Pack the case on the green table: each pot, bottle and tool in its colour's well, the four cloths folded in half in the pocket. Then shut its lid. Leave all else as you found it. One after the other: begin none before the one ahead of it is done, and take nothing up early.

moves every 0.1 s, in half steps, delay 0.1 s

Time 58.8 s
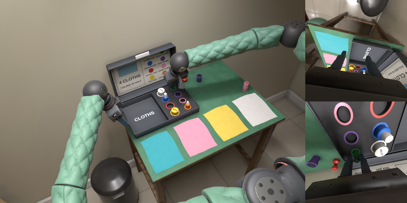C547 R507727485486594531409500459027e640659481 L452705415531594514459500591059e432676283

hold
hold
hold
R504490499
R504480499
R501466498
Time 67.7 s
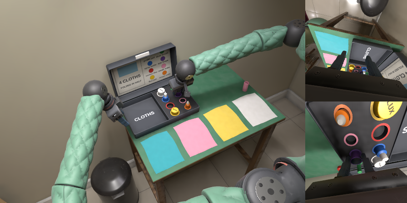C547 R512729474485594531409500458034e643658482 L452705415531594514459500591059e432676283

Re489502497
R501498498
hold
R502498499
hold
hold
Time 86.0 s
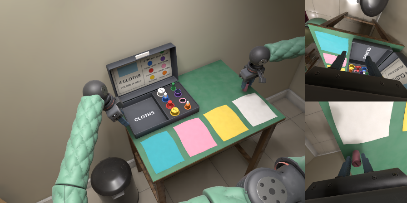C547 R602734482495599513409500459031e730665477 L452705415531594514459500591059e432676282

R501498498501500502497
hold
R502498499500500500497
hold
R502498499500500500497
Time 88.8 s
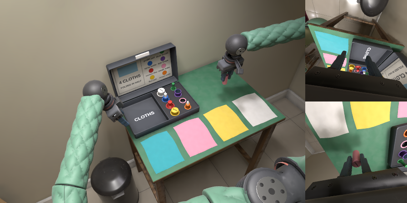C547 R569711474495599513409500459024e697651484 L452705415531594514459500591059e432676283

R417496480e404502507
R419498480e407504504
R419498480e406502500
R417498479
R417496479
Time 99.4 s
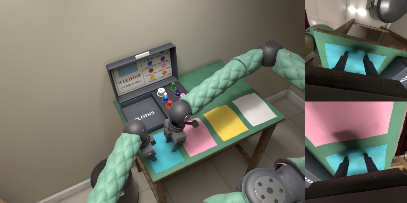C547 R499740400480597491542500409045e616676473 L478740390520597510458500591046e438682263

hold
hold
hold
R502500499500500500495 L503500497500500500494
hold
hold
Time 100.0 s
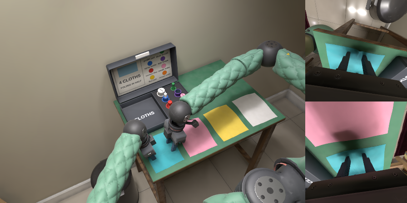C547 R499740400480597490542500409036e616676473 L478740390520597510458500591035e438682263

hold
R502500499500500500494 L502500499500500500495
hold
hold
hold
R502500499500500500495 L502500499500500500494
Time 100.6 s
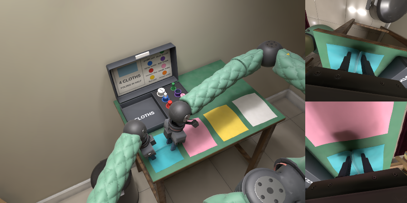C547 R499740400480597490542500409031e616676473 L478740390520597510458500591031e438682263

hold
hold
hold
R502500499501500502494 L504500499500500500495
hold
hold
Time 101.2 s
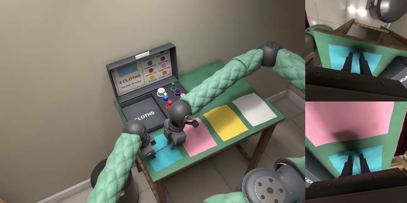C547 R499740400479597490542500409021e616676473 L478740390520597510458500591021e438682263

hold
R502500499500500500495 L501500498500500500494
hold
hold
hold
R502500499502500499492 L502500499500500500493
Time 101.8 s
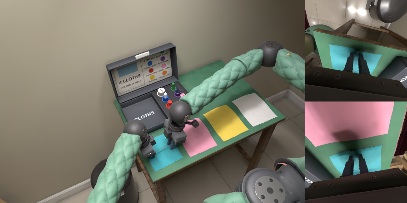C547 R499740400479597490542500409016e617676473 L478740390520597510459500591015e438682263

R502500499502500499492 L502500499500500500492
R502500499500500500495
L504500499500500500495
hold
hold
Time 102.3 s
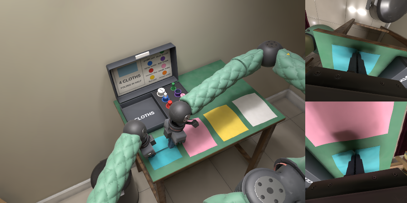C547 R499740400479597490542500409002e616676473 L478740390521597510459500591002e438682263

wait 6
R502496499 L502496499
R502492499 L502490499
R501482498 L502480499
R503470497 L504470499
R503460497 L503462497
R502454499e498476499 L504454499
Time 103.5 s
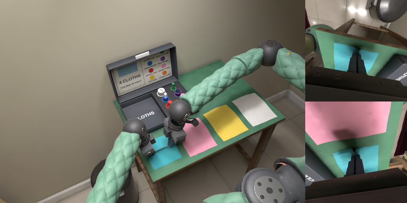C547 R499737400480597490542500409002e617675473 L478737390521597510459500591002e438682263

R502448499 L502446499e497500511
R502444499 L502444499e496506509
R501442498 L502442499e496506514
R499436498 L502436501e495498512
R502442499 L504442501
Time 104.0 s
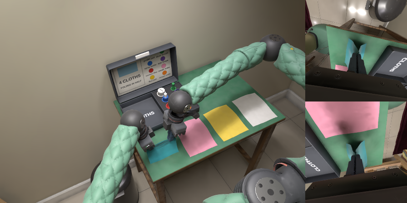C547 R499724400479597490542500409002e617667473 L478724390520597510458499591002e438681263

R499442504 L501442504
R494450516502500501500 L496448516501500502500
R489456528505500503500 L490456530502500501500
R485470542507500502500e499478496 L485472542507500502500
R483484549507500504500 L484486546509500504500
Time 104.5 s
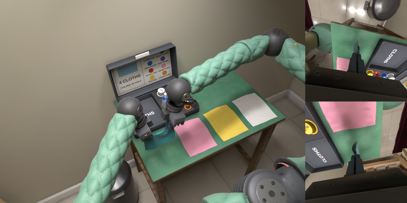C547 R497711403479597492542502409002e618660472 L477710394520597511459499591002e436680269

R482494551509500504500 L481492549509500504500
R483496549509500504500 L482496551507500504500
R482496551509502504500 L482496553508500506500
R482498551510500505500 L484496551510500505500
R482498551508500506500 L482496551509500504500
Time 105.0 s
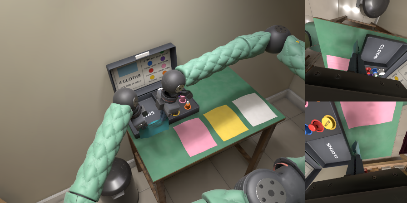C547 R492709417476597499542509409002e619657472 L472709407517597517459491591002e433677278

R482496551507500504500 L482498551509500504500
R482496551509500504500e493498496 L482498551509498504500
R482496551509500504500e493496496 L481496549509498504500
R482496551509500504500e493498496 L482494551507500504500
R484498551507500504500 L484496551508500506500
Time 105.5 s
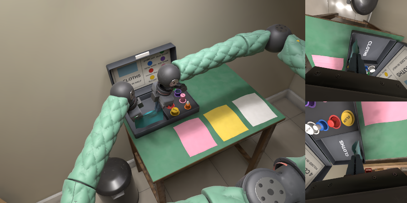C547 R486709430473596506541517411002e619656473 L466709421514596525459483589002e431675286

R484498551508500506500 L482498551510500505500
R482496553510500505500 L482496551509500504500
R482496551509500504500 L482496551509500504500
R481496549509500504500 L481496549509500504500
R482496551507500504500e486504494 L482496551509500504500e495488541
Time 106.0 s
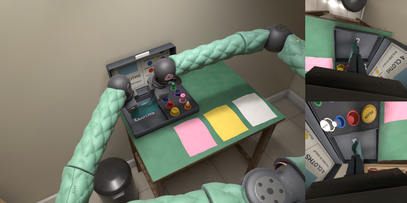C547 R481709444469594513541525412002e619656473 L461709435511594532460475588002e429673295

R481496549508502506500 L482496551509500504500
R485500548510502505500 L482498547510500505500
R485506542509500504500 L485506542508500506500
R488514531 L491514532
R493520519502500501500 L494520521
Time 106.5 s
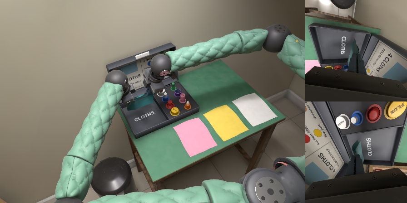C547 R475710457466592520539533414002e618656472 L455710448507592539461467586002e428671303

R500522508 L498522509502500499500
R502516499 L502516501
R503510497 L503510497
R501506498 L503504497
hold
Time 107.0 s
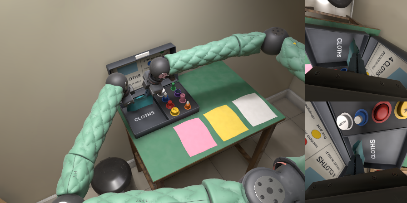C547 R474715460466592521539534415002e618660472 L454715451507591540461466586002e428672305

hold
hold
hold
hold
hold
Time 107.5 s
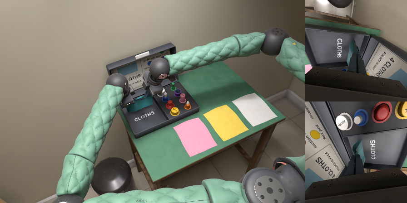C547 R474716460466592521539534414002e618660472 L454716450507592540461466586002e428672305

hold
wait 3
R504500499 L502500499
R504502499 L502504499
R502508499 L502510499
R502514499 L504512499
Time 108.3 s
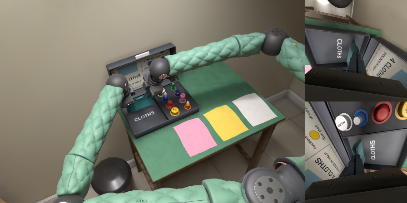C547 R474717460466592521539534414002e618660472 L454717451507591540461466586002e428673305

R505518494e491512496 L505516494
R505518490e491514496 L505518490
R508514485e489518497 L508516485
R511514480e491520498 L511512480
R511510480e493512498 L511510480
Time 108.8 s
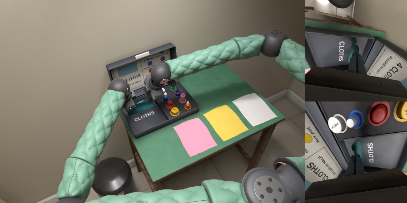C547 R475722458466592521539534414002e618662473 L455722449507591540461466586002e428674303

R512510478 L510510478
R511510480 L510510478
R510510478 L510512478
R510512478 L513512480
R511512480 L511512480
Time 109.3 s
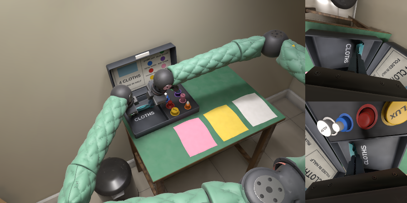C547 R478726453466592521539534414002e619663473 L457726443507592540461466586002e429675298

R511514480 L511512480
R511514480 L511514480
R511514480 L511514480
R511514482 L509514481
R511514480 L511512480
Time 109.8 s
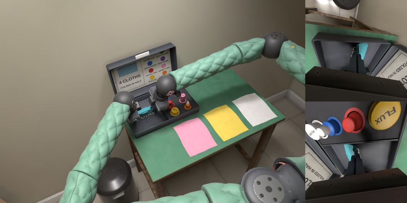C547 R480730448466592521539534414002e619665474 L460730438507591540461466586002e429676294

R509514481 L511512480
R509514481 L511512480
R511512480 L509514481
R511510482e491508496 L510512483
R510510485e488506495 L510510485
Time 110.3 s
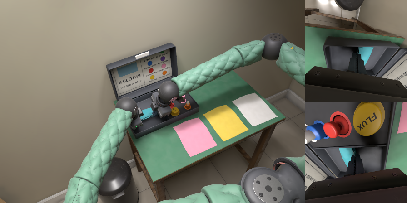C547 R482735443466592521539534414002e619667474 L462735434507591540461466586002e430677289

R507508488 L509508487
R507508488 L507506488
L504502493
R505500494 L503500495
L503498497
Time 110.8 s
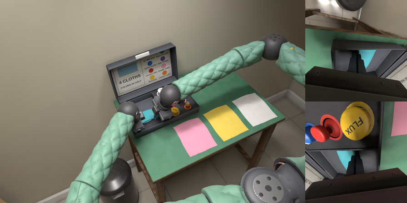C547 R483737440466592521539534414002e619668474 L463737431507592540461466586002e431678287

hold
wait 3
R502496499500500500510 L502496499500500500510
R502496499500500500506 L502496499500500500506
R501496498500500500509 L502494499501500502505
L503494497
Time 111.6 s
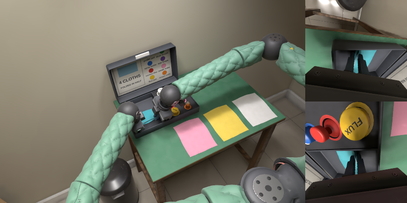C547 R483737440466592521539534414007e619668474 L463737431507592540461466586012e431678286

R503496497
hold
R504496499501500502505 L502496499500500500506
R502494499
L503494497
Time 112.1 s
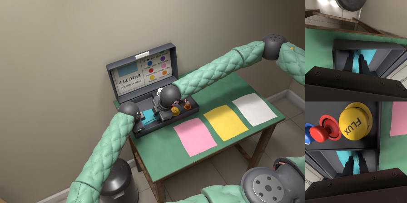C547 R484737440466592521539534414016e619668474 L463737431507592540461466586017e431678286

R501496498
R503496497500500500506 L501496498500498500505
hold
L502496499500500500500
hold
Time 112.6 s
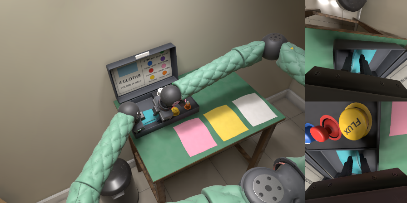C547 R484737440465591521539534414022e619668474 L463737430506592540461466585022e431678286

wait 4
R503494497 L503494497
R503488495 L505488494
R504480493 L504480493
R505474490 L506472492
R505468490498500499500 L506466492498500499500
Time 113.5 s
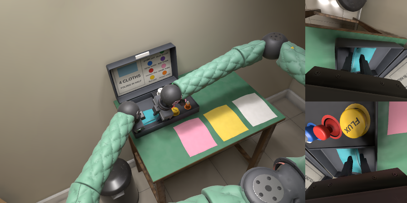C547 R484735439465592521539534414022e619667474 L464734429507592540461466585022e431678285

R506462492495500497500 L506464492495500497500
R505460494495500497500 L505462494493500498500
R505462494493500498500 L505460494493500498500
R503460495491500496500 L505460494493500496500
R503460497491500496500e493492496 L503460497493500496500
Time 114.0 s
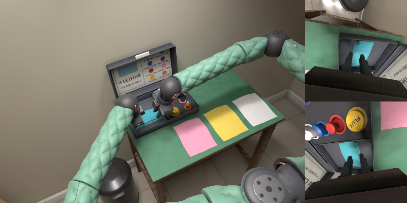C547 R485726437468593516540529413022e620664474 L464726428509593535460471587022e431677286

R503462495493500496500 L503462497491500496500
R503466497493500498500 L505466496493500496500
R503472495495500497500 L505472496495500497500
R503478497495500497500 L501478498496500499500
R503484495 L501484498496500499500
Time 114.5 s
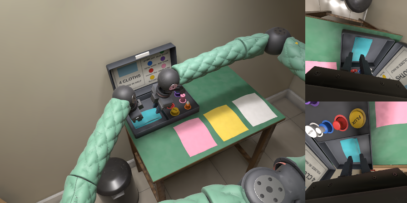C547 R485718437471595510540522411022e620661474 L465718427512595530459477588022e430676288

R504490499 L501488498
L504492499
R502494499
R502496499
hold
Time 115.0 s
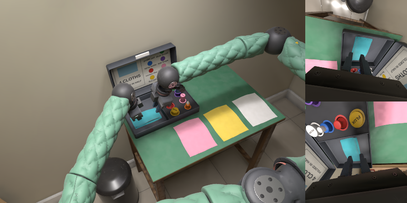C547 R485716437471595509541521411022e620660474 L465716427512595528459479589022e430675290

hold
R508496493 L508496493
R518496489 L516494489
R529492479 L529492479
R541490469 L542490471
R557490458e524496510 L559490458
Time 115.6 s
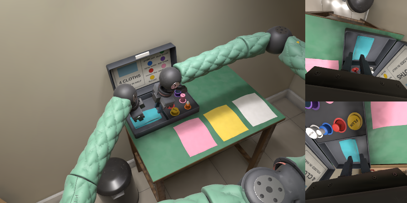C547 R488716435471595509541521411022e622660475 L468716425512595528459479589022e430675288

R571490452e535490513 L571490452500500500503
R580496452498500499500 L580494452498502499500
R583504457493500498500 L584502459495502497500
R584514467488502495500 L583514471491502496500
R587522477488504493503 L584522480486504494500
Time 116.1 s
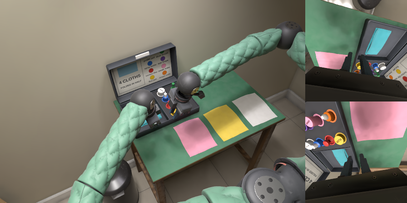C547 R506715423471595508541519411022e633658479 L486715414513596527459480589025e431676284

R587528483486504494500e558532520 L585528484486504494500e492492552
R587530483486502494500e560536520 L585530484486504494500e492490557
R587532483483502492500e561538517 L585532484484504494500e490488565
R582538482483504492500 L581536485483504492500
R563544488 L560542491490502495500
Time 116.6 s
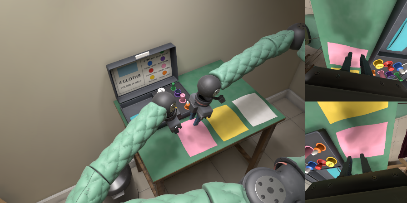C547 R528723419477597496539506408025e650665484 L508723410518597514462494592025e429674298

R540548493495502497500 L538548493495502497500
R519546494 L519546492
R507538496 L507538496
R501526498 L502524499
R502516499 L502514499
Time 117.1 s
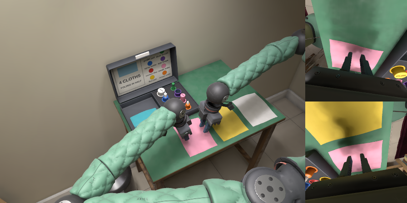C547 R538735417479597492537500407025e657674486 L517735408521597509463500593025e428675305

L502504499
R502498499
hold
hold
hold
R502498499 L502498499
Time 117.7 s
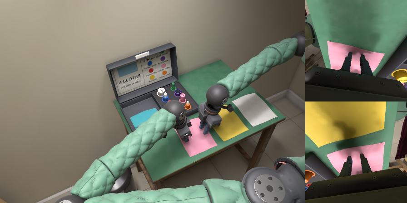C547 R538737417479597492537500407025e657675486 L517737409521597509463500593025e428676305

R502500499 L502500499
R502504499 L504504499
R501506498 L504506499
R503506497 L502506499
R504506499 L502506499
R504506499 L503506497
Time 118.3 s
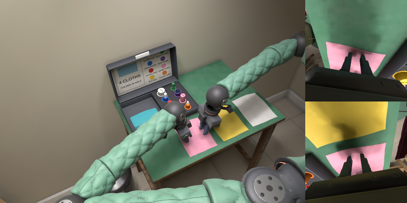C547 R538739417479597492537500407025e657676486 L517739409521597509463500593025e428676306

R502506499 L503504497
L502502499
R501500498
R501502498 L502500499
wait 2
R502502499500500500496 L502500499500500500497
